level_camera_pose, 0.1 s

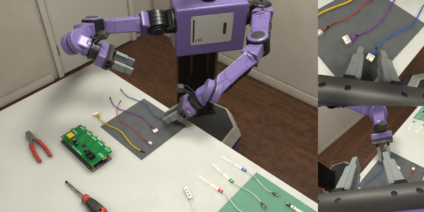R -134 691 1006, 87 49 -3, -3 0 -100, 45. L -2 904 956, -78 63 4, 14 11 98, 30. Camera 931, -3 66 75, 100 4 0
R467673501587549497497500400045 L500726489422563504514511598030

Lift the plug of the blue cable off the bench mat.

R467673502 L498728489422563504513511598030
